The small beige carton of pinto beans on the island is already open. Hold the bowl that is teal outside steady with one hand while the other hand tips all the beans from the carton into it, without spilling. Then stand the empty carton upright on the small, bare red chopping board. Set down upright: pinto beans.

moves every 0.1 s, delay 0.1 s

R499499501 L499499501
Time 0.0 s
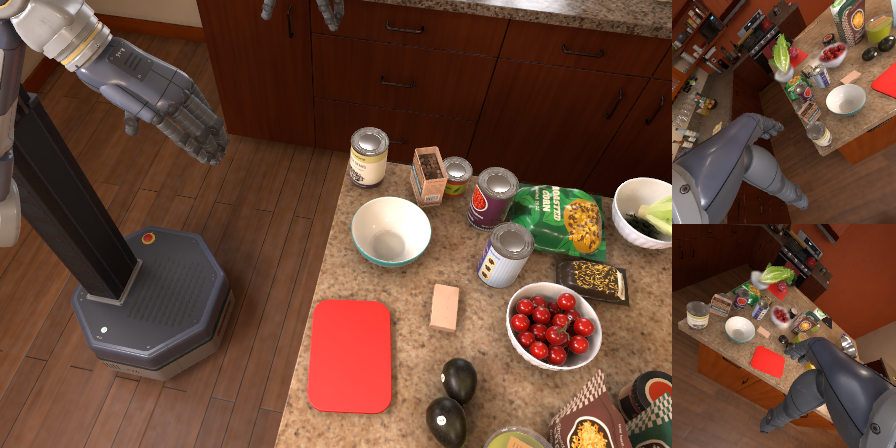C556 R448621365500600500598500480096t515488623i521606624m504606625r487607622l472604602e386633343 L482636447500600500402500520096t515512623i521394624m504394625r487393622l472396602e435621519

R499501501 L499502501
R499507501e501508501 L498507501e500509499
R499515501e501516501 L499515502e500517499
R499521501e501522500 L499521501e500522499
R499525502e500525500 L499525501e501525500
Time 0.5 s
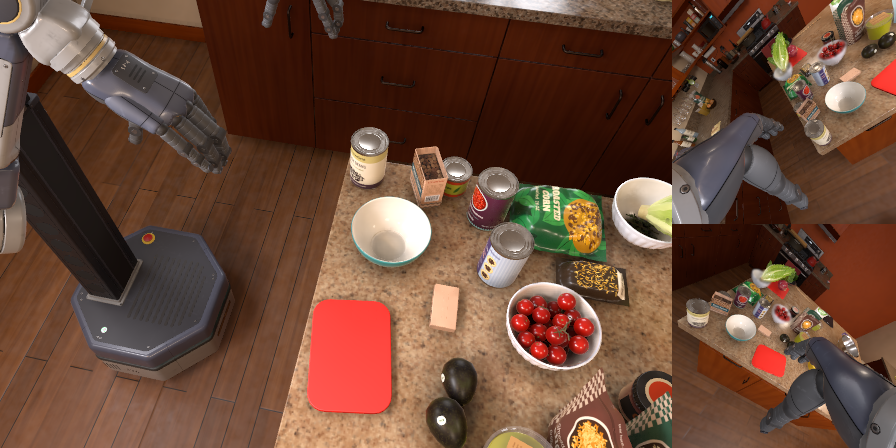C556 R448628365500600500598500480096t515488623i521606624m504606625r487607622l472604602e386639343 L482643447500600500402500520096t515512623i521394624m504394625r487393622l472396602e435627519

R499526501e500527499 L499526501e501526501
R498522501e501523500 L499522501e501523500
R498518501e501520500 L498519501e500520499
R498518501e501520501 L498519501e500520499
R499519501e501520501 L499519502e500521499
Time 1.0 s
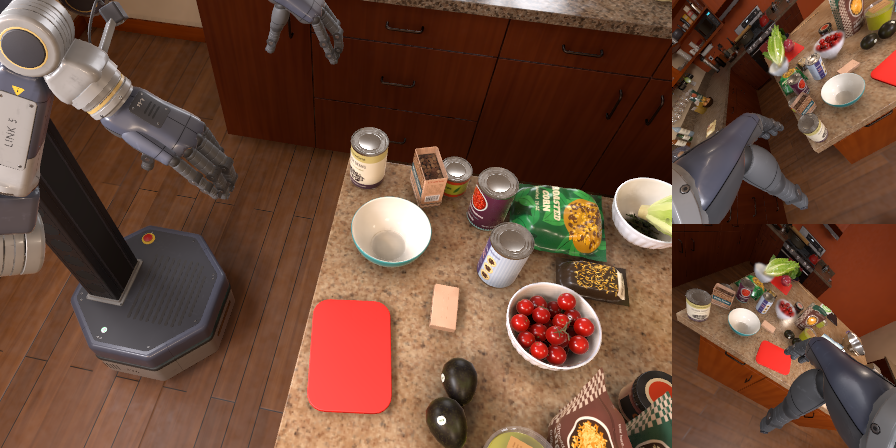C556 R448641365500600500598500480096t515488623i521606624m504606625r487607622l472604602e386652343 L482656447500600500402500520096t515512623i521394624m504394625r487393622l472396602e435640520

R499519502e501520501 L499519502e500521499
R499518502e501519501 L499518501e500521498
R499514501e501516502 L499514501e500518497
R499507501 L499507501
L498501501
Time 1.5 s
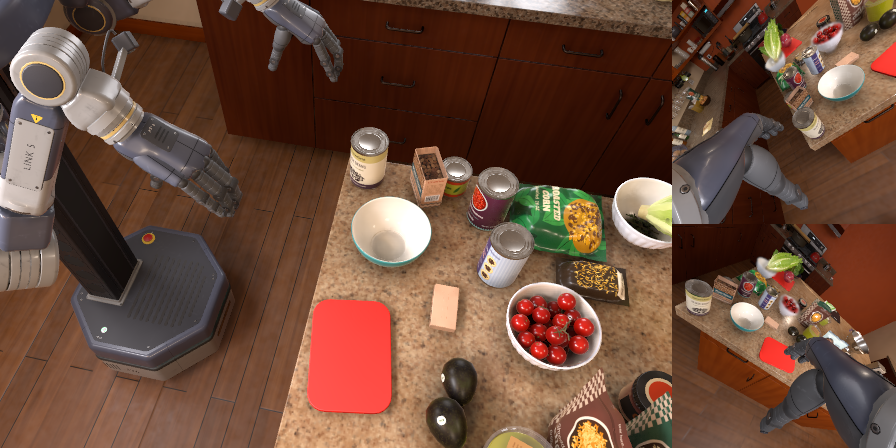C556 R448649365500600500598500480096t515488623i521606624m504606625r487607622l472604602e386661343 L482664447500600500402500520096t515512623i521394624m504394625r487393622l472396602e435649519

hold
hold
hold
R503502502500498498500t500501500i500499500m500498500r500499500l500499501 L505502500498500499500i500501500m500501500r500501500
R508504503501496496500t500505502i500497501r500495500l500497502e498505498 L511504499495500499500i500501500m500501500r500503500l500502501
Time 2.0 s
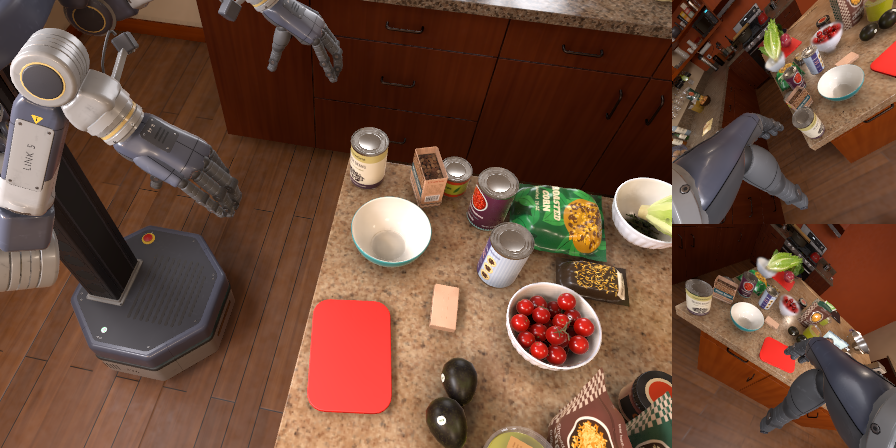C556 R449649365501600500598499482096t515488623i521605624m504606625r487606622l472604602e386661343 L483664446500600499402501520096t515512623i521395624m504394625r487393622l472396602e435649519

R514507505501493494500t500503501m500497500r500497500l500498501e495507496 L518506498491499498500t500493502i500503501m500503500
R519510506501491492500t500510503i500494502r500493500l500495503e493513494 L524508498488499497500t500497501i500503501m500503500r500503500
R521512506502490491500t500520503i500489503m500496501e497519496 L528509498487499497500t500495501i500505501m500502500r500502500l500501501
R521513506502489490500t500504500i500496500m500495500r500495500l500496502e501525499 L529510498487498497500i500503500m500504500r500503500
R521515506502489490500i500498499r500495500l500497501e503528501 L529510498487498497500t500495501i500502500m500502500l500502501e503514501
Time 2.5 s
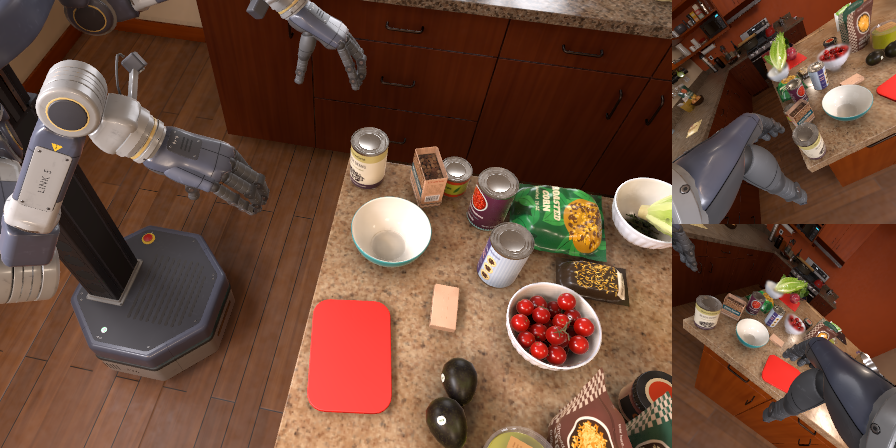C556 R460655368515599505599485498078t515505627i521595627m504601626r488598622l472598606e384669341 L497669444505598479402509517092t515506625i521401626m504398625r488398622l472398604e437658523

R521515506502489490500t500494498i500497498m500493500r500495500l500497501 L528509498486499497500t500498500i500502500m500503500r500503500l500501500e502522504
R520515506503489490500t500500499m500495500r500495500l500498501 L528509498486499496500t500496501i500503501m500501500r500503500l500503501e503523502
R519517506502489490500t500507500i500498498m500492500r500495500l500494502 L528510498487498497500t500489501i500506501m500503500r500504500l500503502e502521499
R519518505502490490500t500504500i500495499m500495500r500495500 L528511499487498497500t500499500i500501500m500501500l500501501
R519518505502490490500t500507500i500497500m500492500r500495500l501492502 L528511498487499496500t500491501i500504500m500503500r500504500l500503502
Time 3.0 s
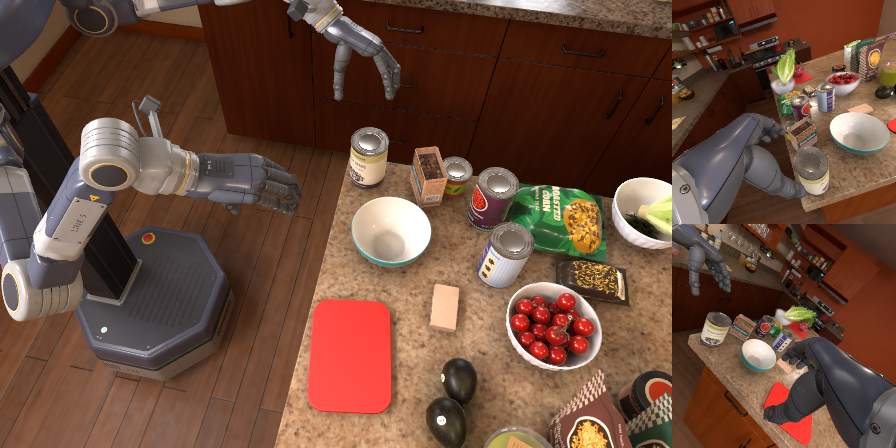C556 R472665371531594514593467517073t515503625i521590626m504591625r488590622l472590609e385685343 L514674442511589455402518511079t515498626i521405626m504401625r488403622l472401605e438669523

R518518505502489490500t500503500i500496500m500495500r500495500 L528511497487499496500t500504499i500499499m500503500l501500500
R518519504502489491500t500507500i500496500m500492500r500495500l500494500 L527512497487499497500t500498500i500501500m500502500r500503500l500504502
R518519504502489491500t500508500m500495500r500495500l500495500 L527512497486498497500t500488500i500506501m500505500r500502500
R517520504502490490500i500493500m500495500r500495500l500496500 L527513496486498497500t500500499i500504500m500505500r500503500l500504502
R517520505502490490500t500503500i500496500m500495500r500495500l500496500 L525515495487499497500t500502499i500502499m500505500l500503501
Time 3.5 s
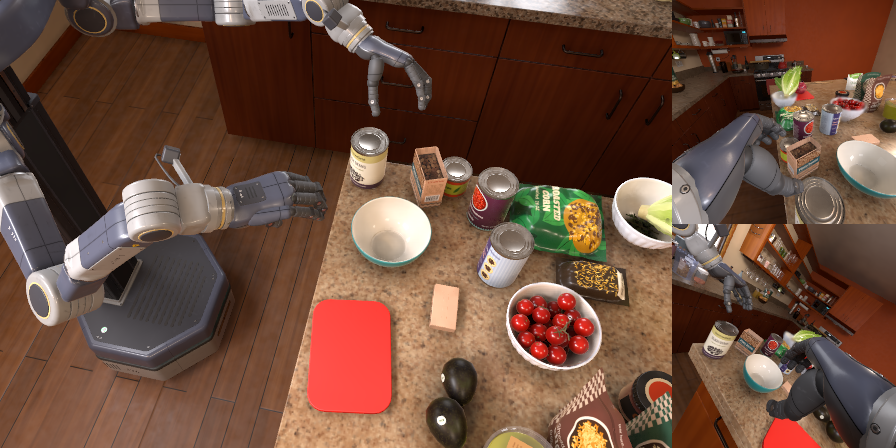C556 R483675374543586525580450534055t515512625i521583626m504582626r488582622l473582609e386698349 L530681439517574435403525503067t515491626i521410626m504407625r488407621l472406607e438681519

R517520504502489490500t500506500i500493500m500495500r500495500l500495500 L524517494487499497500t500504499i500500499m500504500r500504500l500503501
R516520504502490490500t500503500m500495500r500495500 L521519491487498497500i500499500m500501500l500502501
R514519503502491491500t500504500i500495500m500494500r500495500l500495500 L516520490489498497500t500489500i500505501m500503500r500503500l500502501
R510514503501493494500t500504500i500494500m500495500r500495500 L509516491494499498500t500499500i500502500m500501500
R506508503501495496500t500504500m500496500r500495500 L503511494498499499500t500490500i500507500m500504500
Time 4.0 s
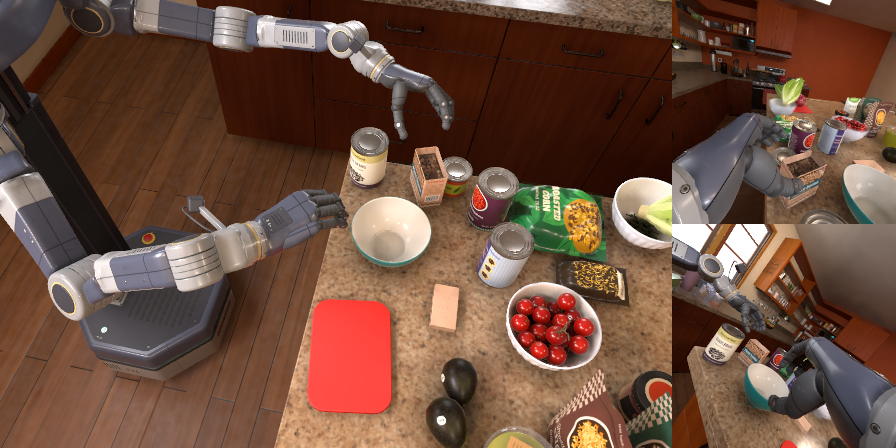C556 R493685376551578537563437545042t515518625i521575626m504574626r488575622l472575609e389706356 L541690434522559422405530496063t515490625i521413626m504411625r488412621l472410609e437688509

R502503502t500505500i500496500r500497500 L499505497t500504499i500500499m500501500
Rt500506499i500496499m500497499
Rt500502500i500499500m500499500
Lt500503500
Rt500499500
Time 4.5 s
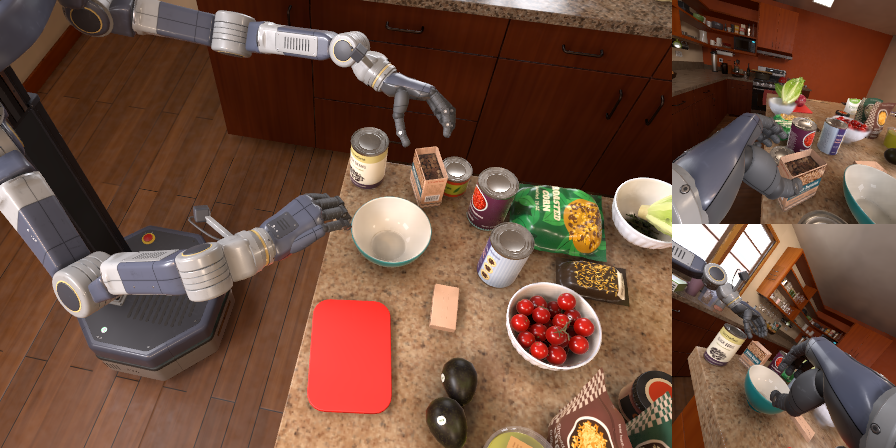C556 R493686376552576539561436545033t515522624i521571626m504571626r488572622l472574609e390706357 L542692433522559422405530495067t515494624i521413625m504412625r488412621l472410609e437689508

hold
R498499501 L497498501
R498498501 L496497502e501497502
L496498502
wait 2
L499504498501500500500
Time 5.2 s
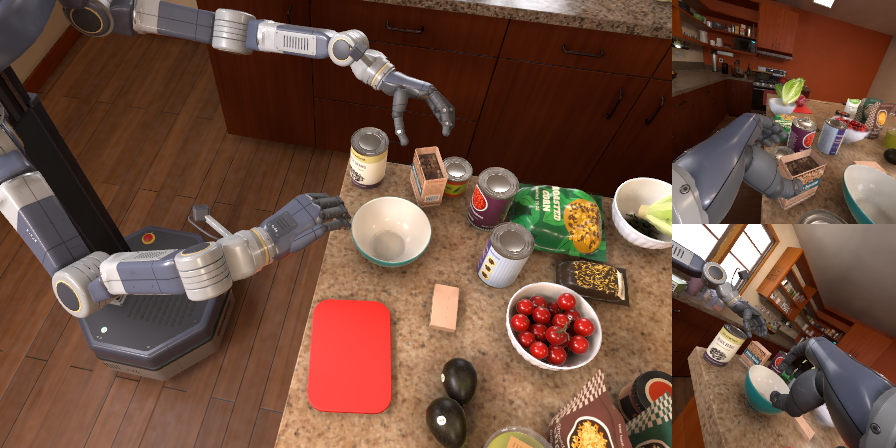C556 R493686376552577539562436545033t515522624i521571626m504571626r488572622l472574609e390706357 L541691433522558422405530495067t515494624i521413625m504412625r488412621l472410609e437689509

R498499501 L500509494502500501500
L501515490503500502500
L501519487503499502500
L501518488
L500513491
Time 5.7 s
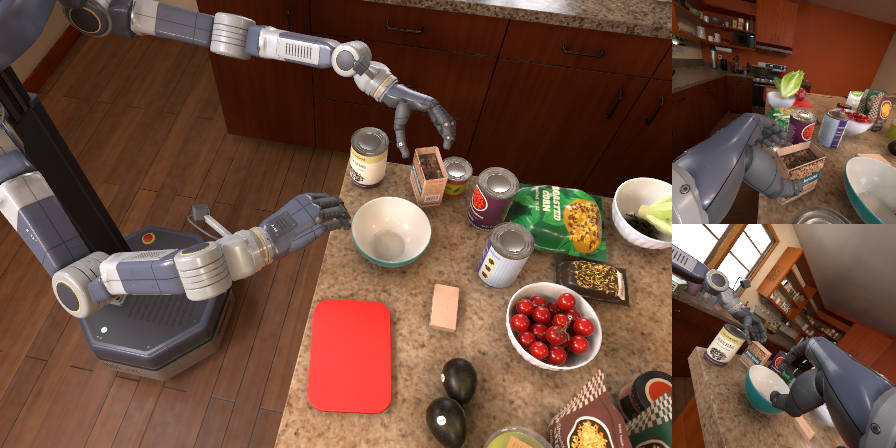C556 R493686376552577539562436545033t515522624i521571626m504571626r488572622l472574609e390706357 L543699428521562425404528496067t515494624i521413625m504412625r488412621l472410609e437688501

L498508496
L498503499
hold
L497499501
hold
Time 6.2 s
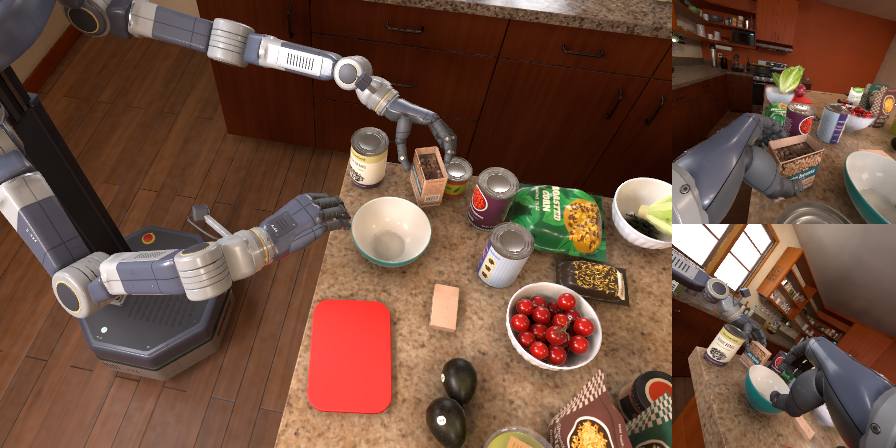C556 R493686376552577539562436545033t515522624i521571626m504571626r488572622l472574609e390706357 L543703426521562425404528496067t515494624i521413625m504412625r488412621l472410609e437688498

hold
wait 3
L496499502
hold
hold
hold
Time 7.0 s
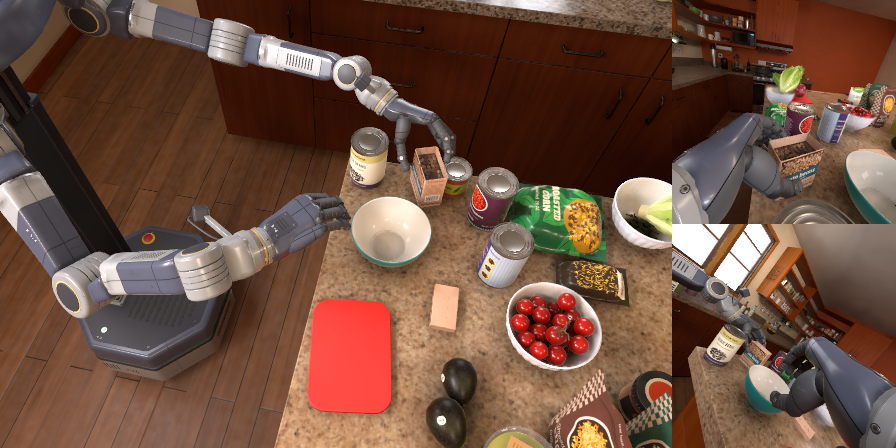C556 R493686376552577539562436545033t515522624i521571626m504571626r488572622l472574609e390706357 L543703426521562425404528496067t515494624i521413625m504412625r488412621l472410609e437688499

Lt500494500i500506500m500505500r500505500l500504500
hold
Li500506500m500505500r500505500l500504500
Lt500495500i500505500m500505500r500505500l500504500
Lt500496500i500501500m500505500r500505500l500505500
L497498501t500496500m500505500r500505500l500505500
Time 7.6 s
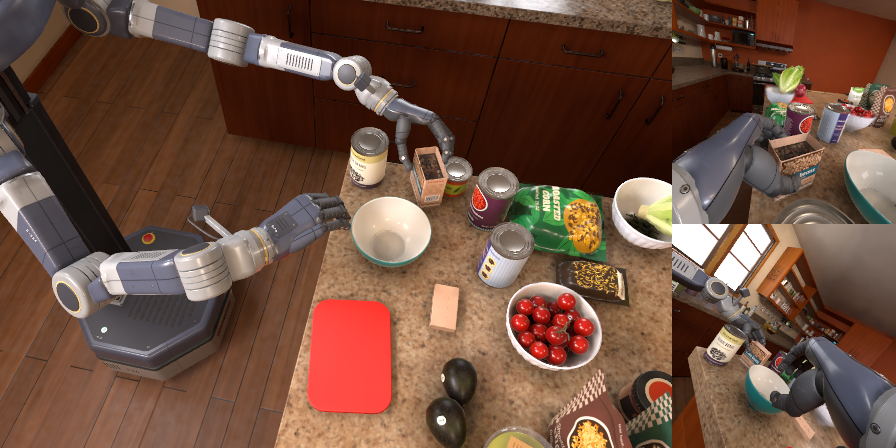C556 R493686376552577539562436545033t515522624i521571626m504571626r488572622l472574609e390706357 L543703426521562425404528496053t515487624i521419625m504419625r488419621l472417609e437688499

Lt500496500i500499500m500505500r500505500l500505500
Lt500496500m500505500r500505500l500505500
Lt500496500m500505500r500505500l500505500
Lt500496500m499500500r500505500l500505500
L497499501t500499500i500501500m500501500r500501500l500501500
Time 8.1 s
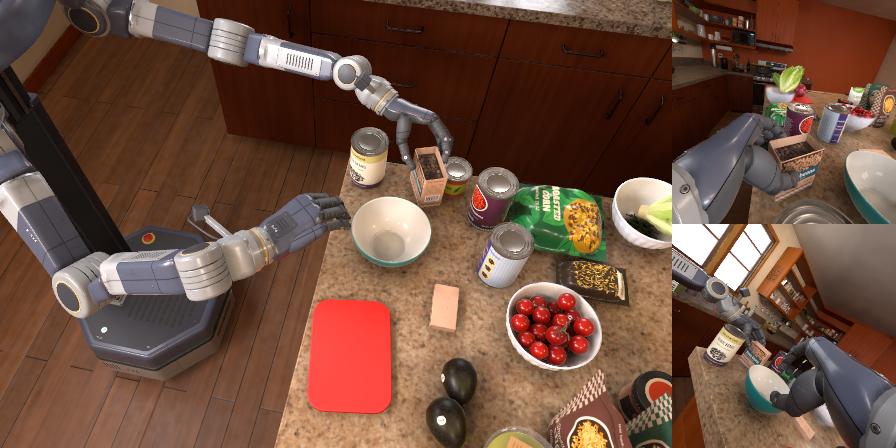C556 R493686376552577539562436545033t515522624i521571626m504571626r488572622l472574609e390706357 L543703426521562425404528496046t515482624i521418625m504424626r488426622l472425609e437688499

Lt501487498i500507500m500504499
Lt502474494i500514499m501509498
Lt503466489i500519497m500512496
hold
Lt502467489i499521496m500514496r500503500l500502500
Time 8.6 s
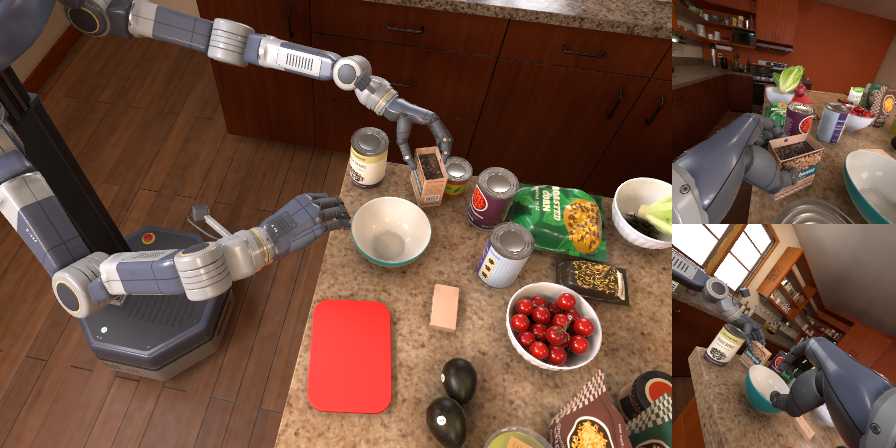C556 R493686376552577539562436545033t515522624i521571626m504571626r488572622l472574609e390706357 L543703426521562425404528496041t516478624i521420625m504425625r488427622l472426609e437688499

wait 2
Lt502470491i500519497r500504499
L497498501t501477494i500515498m501511497
L497496501
L498490501r500502500
L498483501t501474493i500515498
L496474501500499499500t503468490i500518497m500512497r500504499l500502500
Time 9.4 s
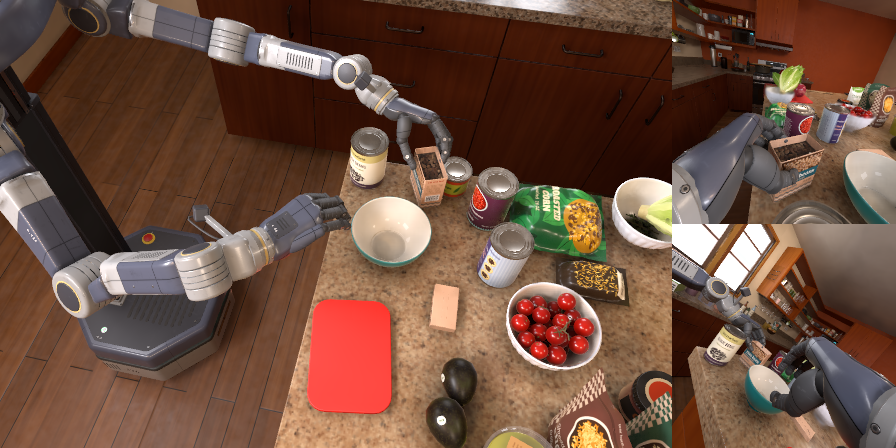C556 R493686376551577539562436545033t515522624i521571626m504571626r488572622l472574609e390706357 L543701426521563425404527496041t515480625i520421625m504426625r487429622l472427609e437687499

L494466500500496499500t504465488i500520496m500513497
L489463495500493500500t504463487r500505499
L484466488499490500500i500520496m501513497
L479475481499489500500l500501500
L475484476499488500500
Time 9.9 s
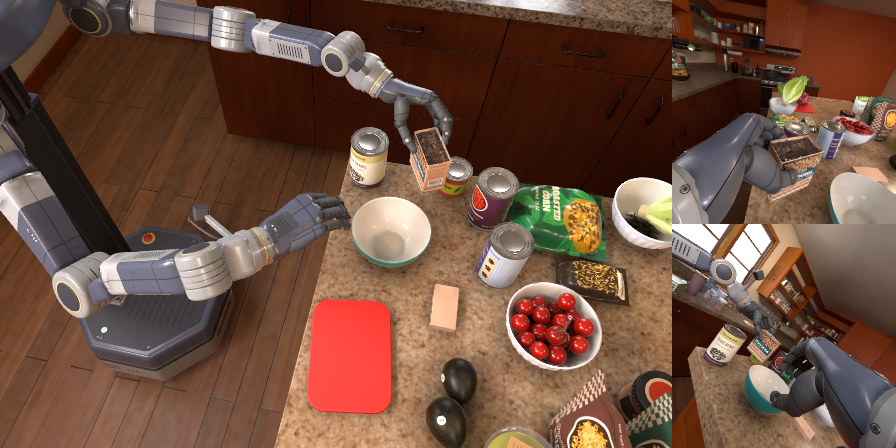C556 R493686377552577539562436546033t515522624i521571626m504571626r488572622l472574609e390706357 L539685422530563428405528484041t514480625i521422625m504426626r487430621l472429609e439680503

L472491472499487500500
L472495471499487500500t504462486i500521495m500514496l501501500
R501501501 L474498474500488500500
R506506499 L478499479500490500500
R512511497 L483499484499493500500
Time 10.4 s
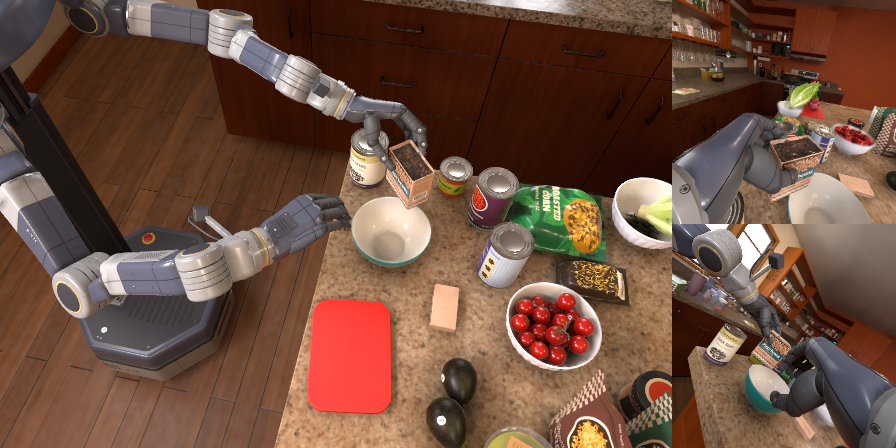C556 R494687376551577539561436546033t515522624i521571626m504571626r488572622l472574609e390706357 L526682407546563437411528463040t514480625i521422625m503426626r487430622l473430609e437680492

R519517496 L488499490499495500500
R520519497 L492499495500497500500
R514515500 L495499498500498500500
R507508502 L496498499
R501502502
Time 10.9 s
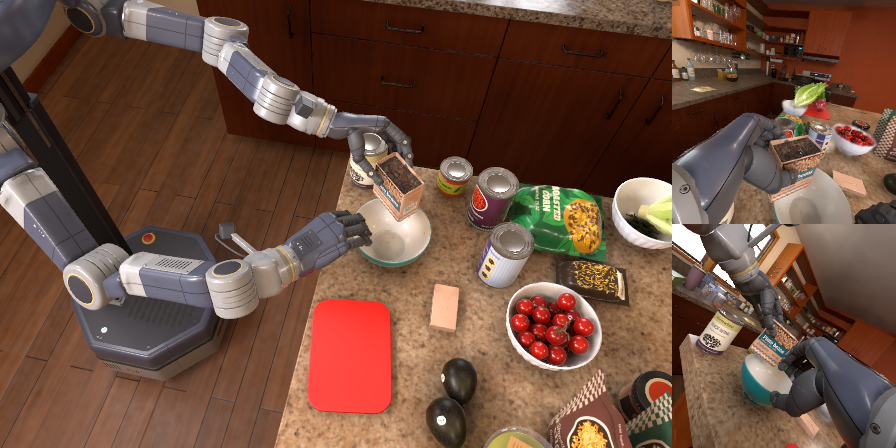C556 R503696374551577539562436546033t515522624i521571626m504571626r488572622l472574609e395704360 L522682402551562441414528456040t514480625i521422625m503426626r487430622l473430609e436679487

hold
hold
hold
hold
hold
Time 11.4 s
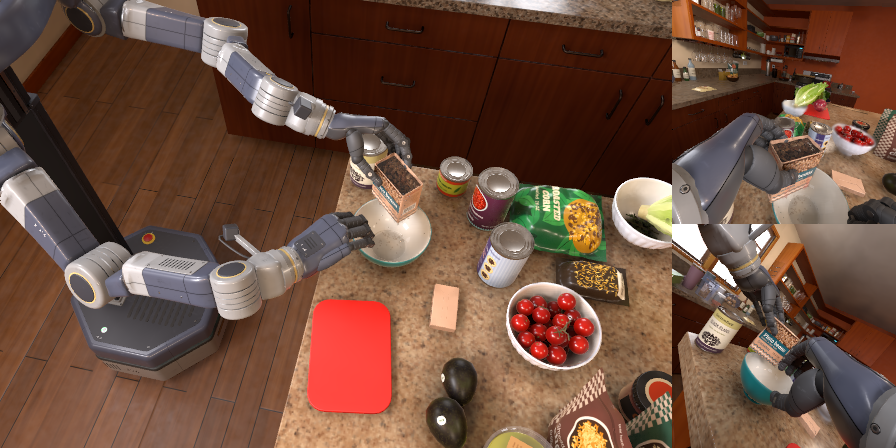C556 R503696374552576539562436545033t515522624i521571626m504571626r488572622l472574609e395704361 L522682401551562441414528456040t514480625i521422625m503426626r487430622l473430609e436679487

L499498502
R498498503 L500498502
L499498502
hold
hold
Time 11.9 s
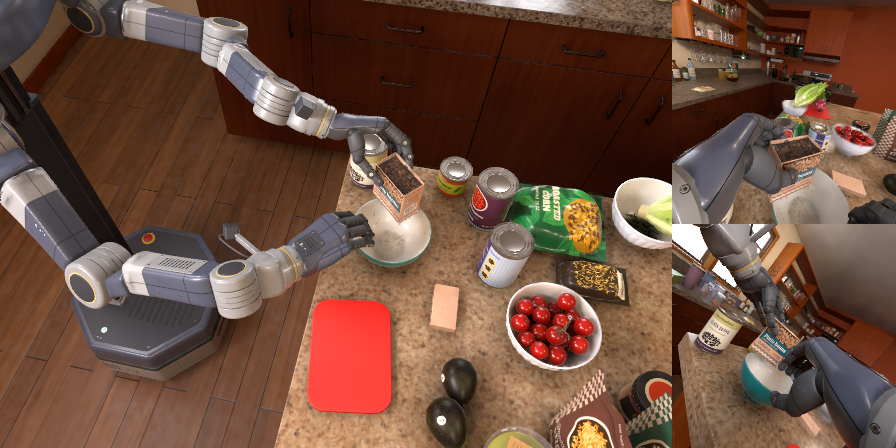C556 R503696375552577539562436545033t515522624i521571626m504571626r488572622l472574609e395704361 L522682401551562440414528456040t514480625i521422625m503426626r487430622l473430609e436679487

hold
hold
hold
hold
R501503503
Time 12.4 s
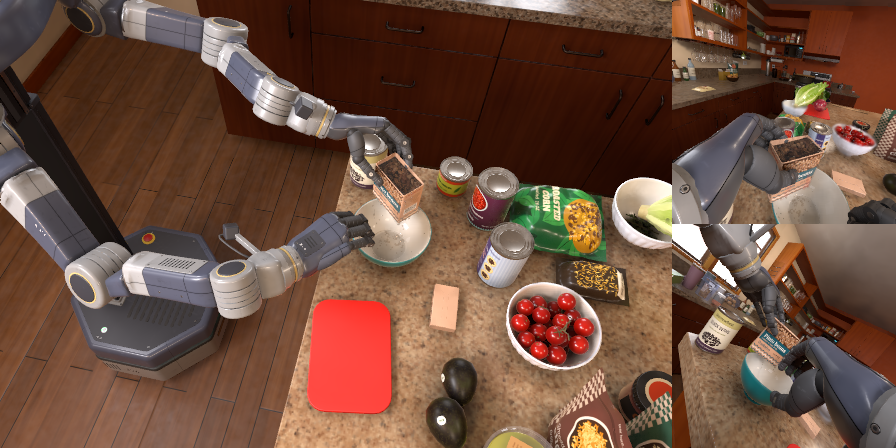C556 R503696375552577539562436545033t515522624i521571626m504571626r488572622l472574609e395704361 L522682402551562441414528456040t514480625i521422625m503426626r487430622l473430609e436679487

R503509505r500499500l500499500
R505516507e502501503
R507520507t500503500i500497500m500497500r500497500l500497500
R505519506t500504499i500497499m500498499l500497500
R503515505t500503500i500497500m500497500r500497500l500497500
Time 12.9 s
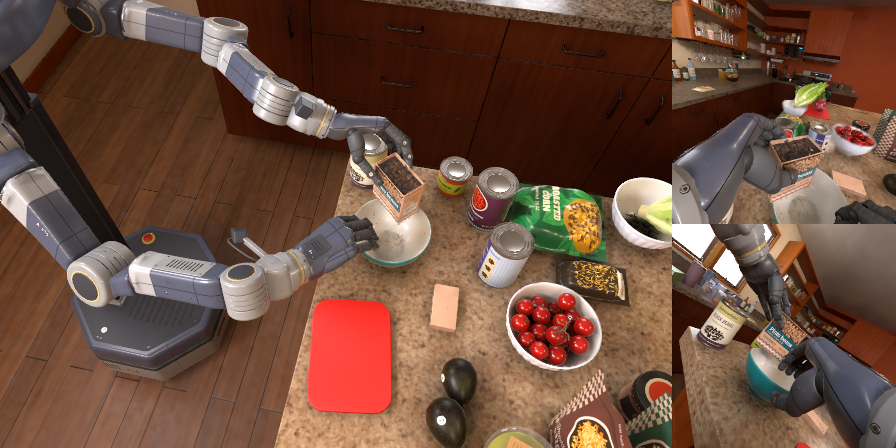C556 R507704377551577539562436546031t515524624i521570626m504570626r488570622l472572609e395706363 L522682402551562441414528456040t514480625i521422625m503426626r487430622l473430609e436679487

R501508503t500502500i500498500m500499500
R500503503t500506499i500496500m500498500
Rt500501500i500499500m500499500
Rt500499500i500501500
Rt500501501i500496500m500496500r500496500l500496500
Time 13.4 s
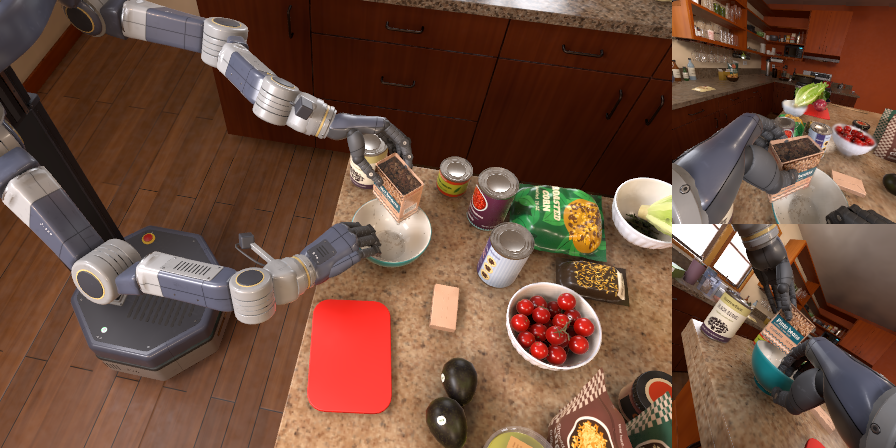C556 R508708378552576539561436545023t515529624i521566625m504567625r488568622l472570609e396707364 L522682402551562441414528456040t514480625i521422625m503426626r487430622l473430609e436679487

Rm500495500r500495500l500495500
Rt500504500i500495500m500495500r500495500l500495500
Rt500504500i500495500m500495500r500495500l500495500
Rt500504500i500495500m500495500r500495500l500495500
Rt500504500i500495500m500495500r500495500l500495500
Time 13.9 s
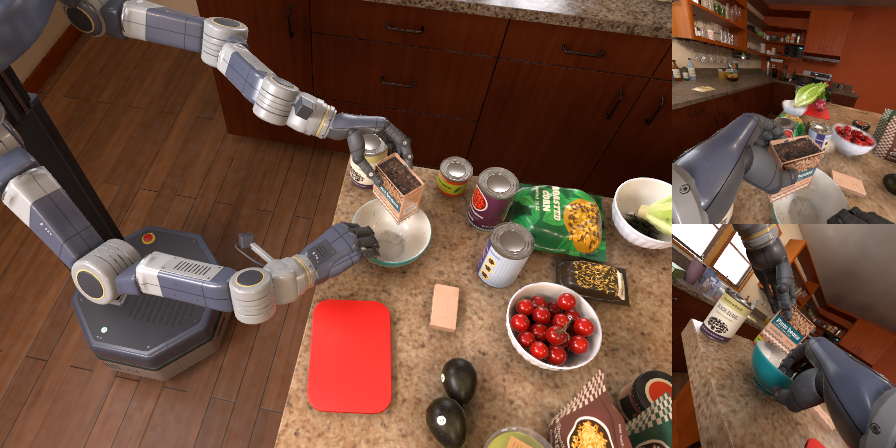C556 R508708378552577539562436545014t515531624i521560626m504561625r488561622l472563609e396707364 L522682402551562441414528456040t514480625i521422625m503426626r487430622l473430609e436679487

Rt500499500i500495500m500495500r500495500l500494500
Ri500494500m500495500r500500499l500494500
Ri500500499m500495500r500500499l501494500
Rt500503499i500498499m500500499r500499499l501494500
Rt500509498i500496498m500500499r500500501
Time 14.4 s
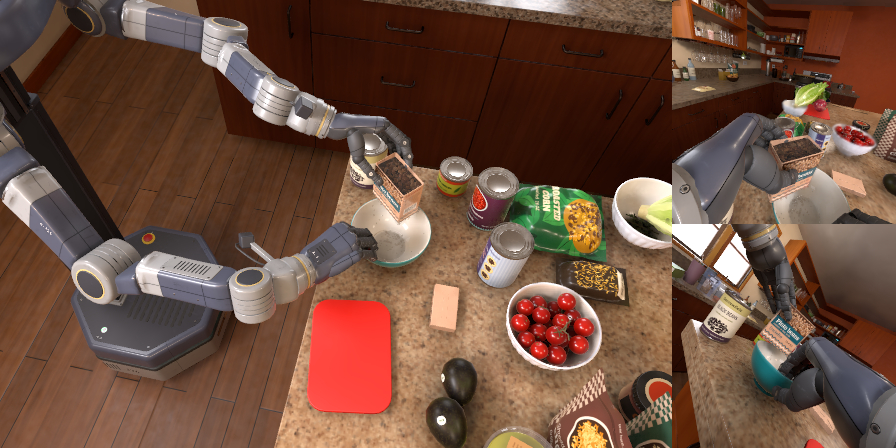C556 R508707378552576539561436546009t515530625i521555626m504553626r488558621l472556610e396707364 L522682402551562440414528456040t514480625i521422625m503426626r487430622l473430609e436679487

Rt501514496i500493498m500499498r500499500
Rt501515496i500492497m500498499r500499500
Rt501512496r500498499
Rt500510497l501498499
Rm500498499
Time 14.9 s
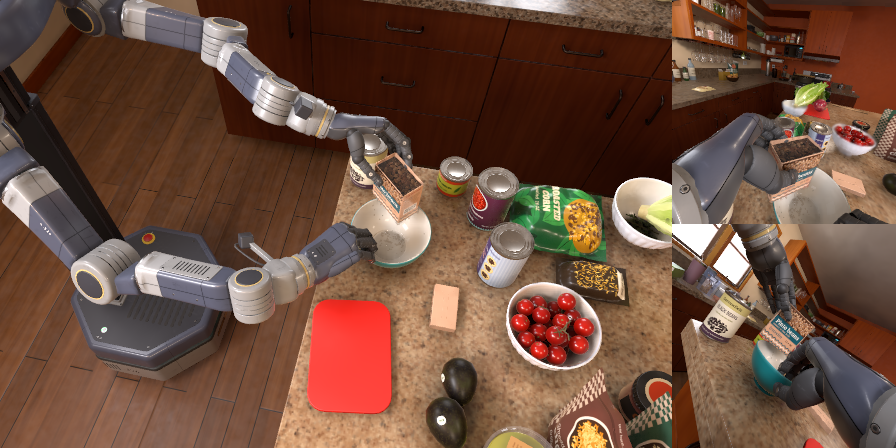C556 R507707377552576538561436546003t516536623i522554625m504553624r488557621l472553610e396707364 L522682401551562441414528456040t514480625i521422625m503426626r487430622l473430609e436679487

hold
hold
L499498502501500499500
L499498502504501497500
L498498501508502495500
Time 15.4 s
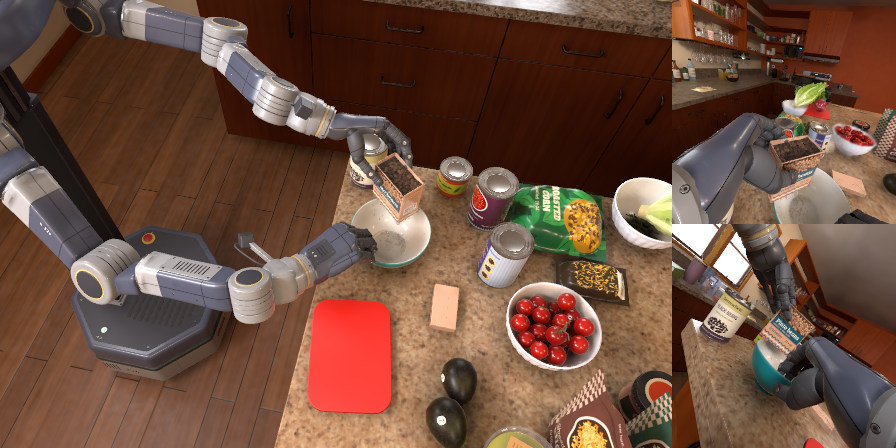C556 R507707377552577538562436546003t516536624i522554625m504553624r488557621l472552609e396707364 L522682402551563441415529457040t514480625i521422625m503426626r487430622l473430609e436679487

L498498500511502494500
L498498500513502494500
L497498499513501494500
L497498498512500495500
L497498497512500495500
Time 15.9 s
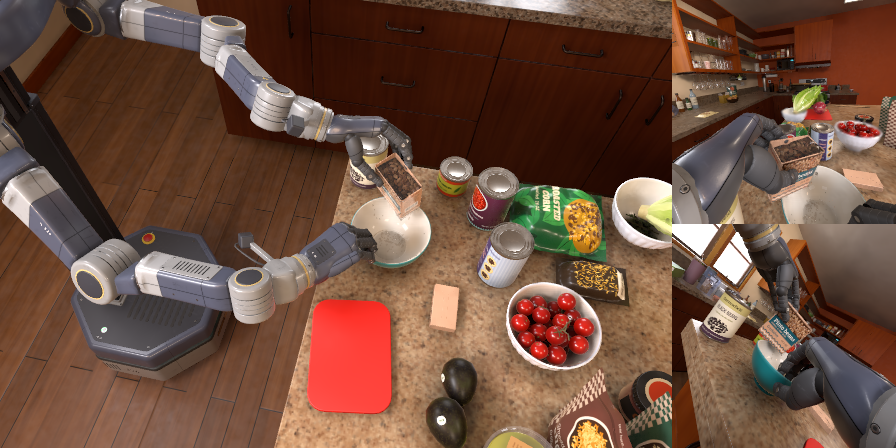C556 R508707378552577538562436546003t516536624i522554625m504553624r488557621l472552609e396707364 L522682401556569455417546468040t514480625i521422625m503427626r487430622l473430609e435677484

L497498497511501496500
L497498496511501496500
L498498497511502496500
L498499497511504496500
L499499498510505496500
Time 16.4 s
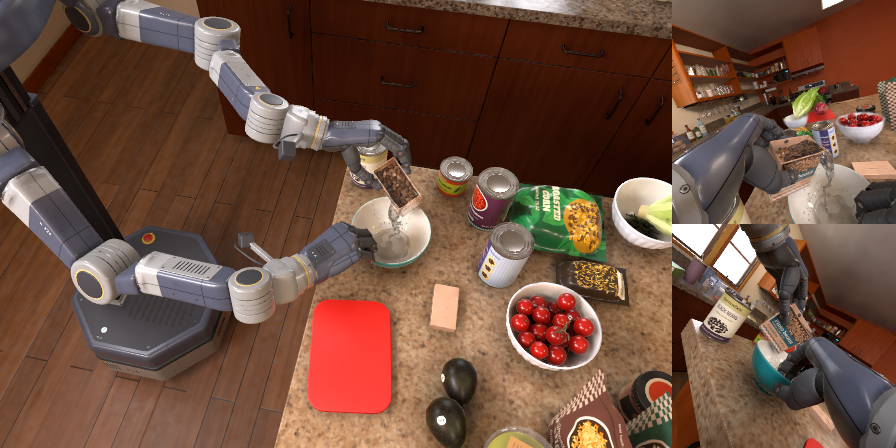C556 R507707377552577538562436546003t516536624i522554625m504553624r488557621l472552609e396707364 L522682399560574469420558482040t514480625i521422625m503427626r487430622l473430609e434675480

L499498497510505496500
L499498497510504495500
L498498497510505495500
L498498498510505495500e500495499
L499497499510505495500
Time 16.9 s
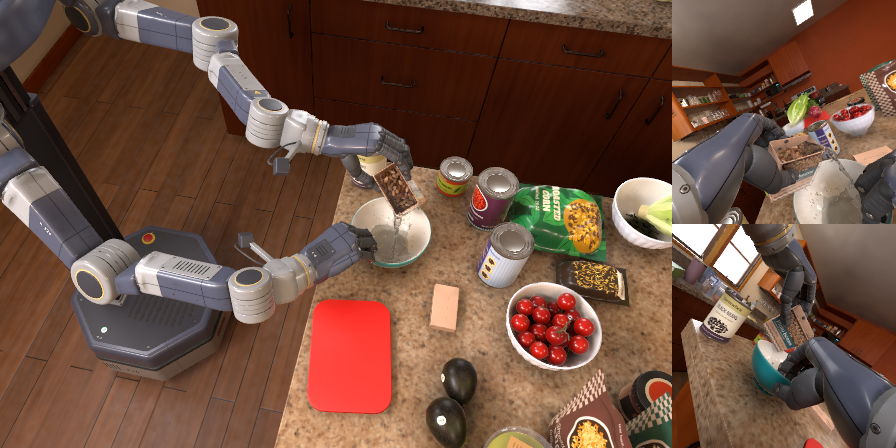C556 R507707377552577538562436546003t516536624i522554625m504553624r488557621l472552609e396707364 L522683396564574479424565502040t515480625i521422625m503427626r487430622l473430609e434673479

L499496500510505495500
L499497500510504495500
L498497501510504494500
L498497502510505494500
Rt500511496i499492497 L500499503510505494500
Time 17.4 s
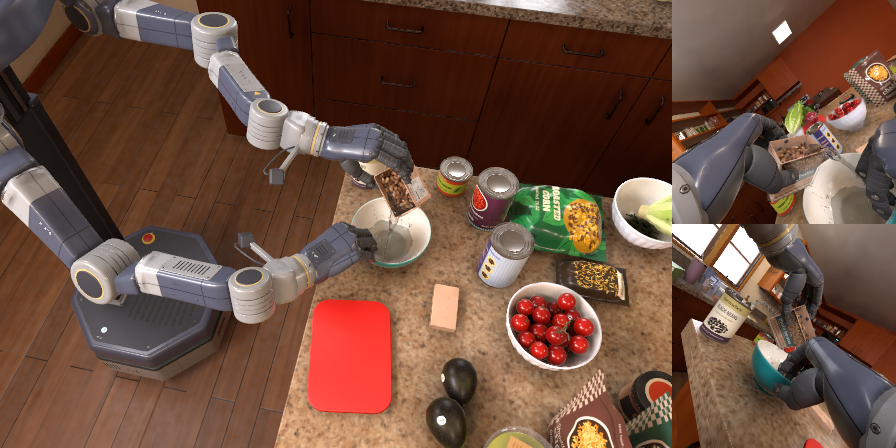C556 R507707377552577538561436546003t516536624i522554625m504553624r488557621l472552609e396707364 L522681396569571487432570522040t515480625i521422625m503427626r487430622l473430609e434672481

L500503504509505494500
L500505504508504495500
L500505504508504495500
L499504504508504494500
L499505504508504494500
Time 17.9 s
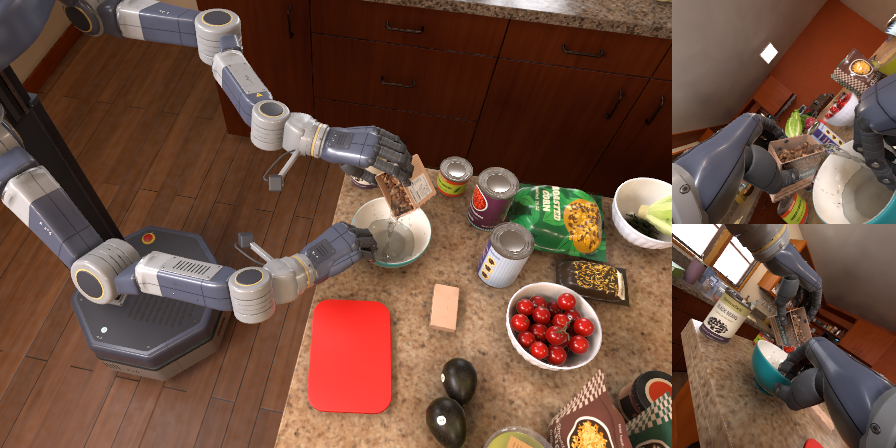C556 R508707378552577538561436546003t516536623i522554625m504553624r488557621l472553609e396707364 L523684397575566493442571540040t515480625i521422625m503427626r487430622l473430609e436673484

L500504504508504494500
L500503504508504494500
L500502504508504494500e502497504
L500501503507504494500
L500499503507504494500
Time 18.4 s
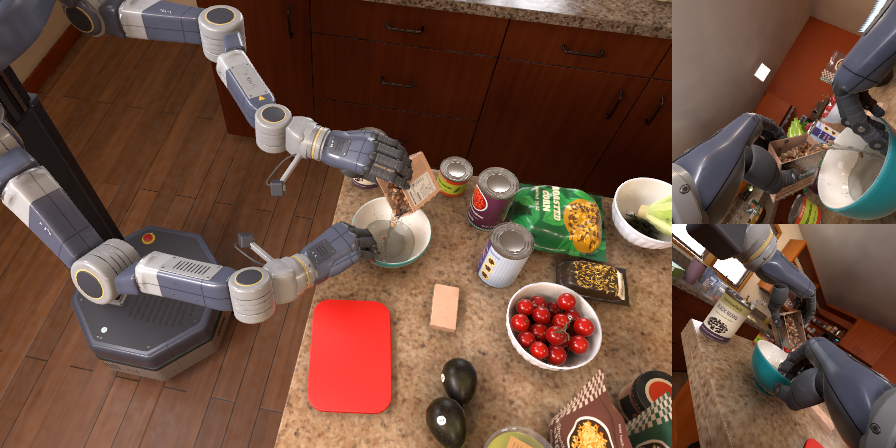C556 R508707378552576538561436546003t516536623i522554625m504553624r488557621l472553609e396707364 L524686399582558496453569555040t516480625i521422625m503427626r487430622l473430609e437673488

L499498502507504493500
L499498502507504493500
L498499500507505493500
L498498500507504493500
L498498500507504493500
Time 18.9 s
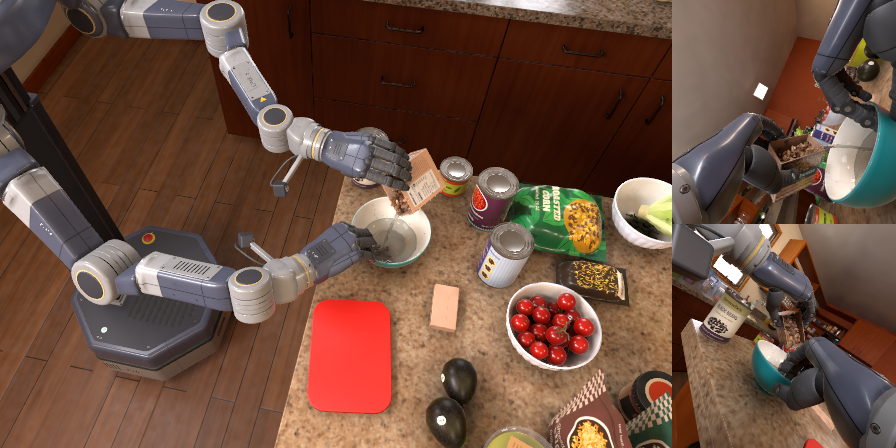C556 R508707378552577538561436546003t516536623i522554625m504553624r488557621l472553609e396707364 L524686398588548497467566568040t516480625i521422625m503427626r487430622l473430609e437673490

L498498500507504493500
L498499500507504493500
L498499499507504493500
L499500500506504493500
L498500500506504492500
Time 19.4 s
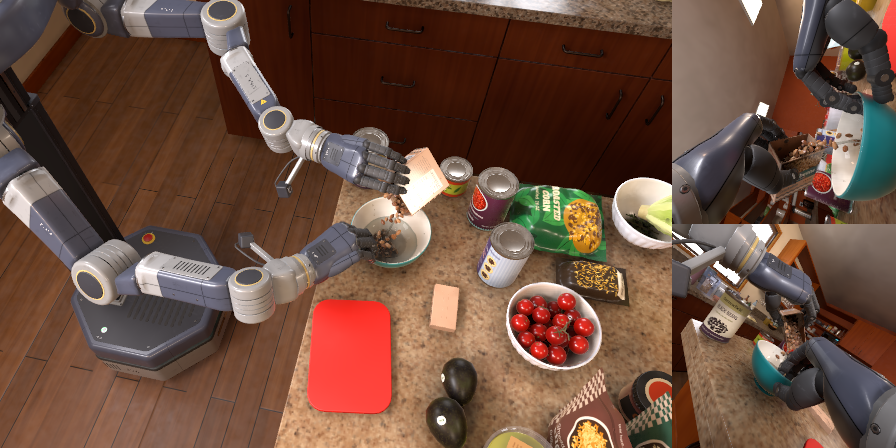C556 R508707378552577538561436546003t516536623i522554625m504553624r488557621l472553609e396707364 L524685397593537496480559578040t516480625i521422625m503427626r487430622l473430609e438673492

L497500499506504492500
L496500498506504493500
L496500499506504492500e500500500
L495500499506504492500
L495500499506505492500
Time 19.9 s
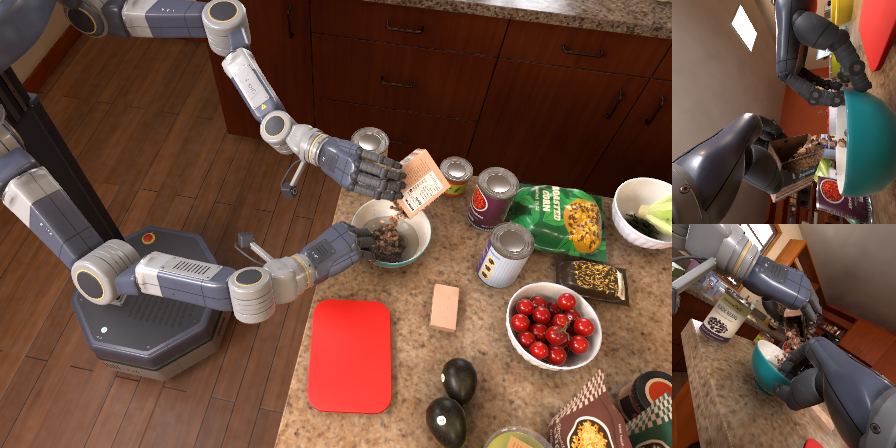C556 R508707378552577538561436546003t516536623i522554625m504553624r488557621l472553610e396707364 L523685396597524492495551586040t516480625i521422625m503427626r487430622l473430609e438673493

L495501498506505491500
L495501498506504491500
L496501499505503492500
Ri499491497 L497501501503503495500
L498500501502502497500
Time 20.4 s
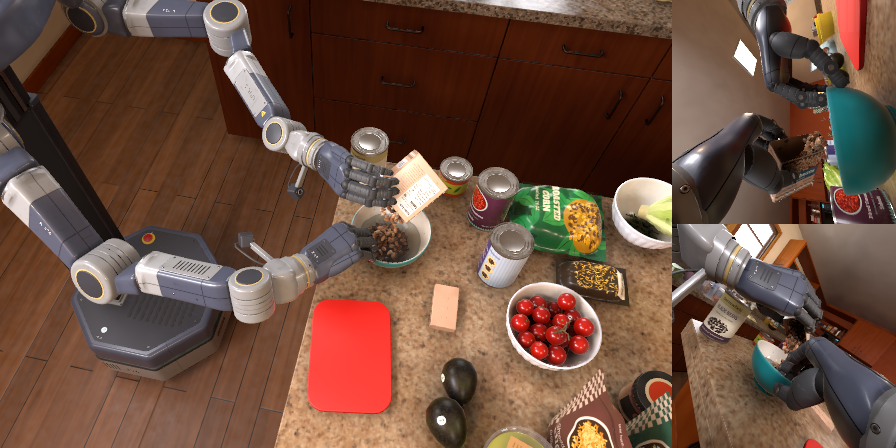C556 R508707378552577538561436546003t516536623i522554625m504553624r488557621l472553610e396707364 L521686394599510486508541591040t516480625i521422625m503427626r487430622l473430609e438676495

hold
hold
hold
hold
hold
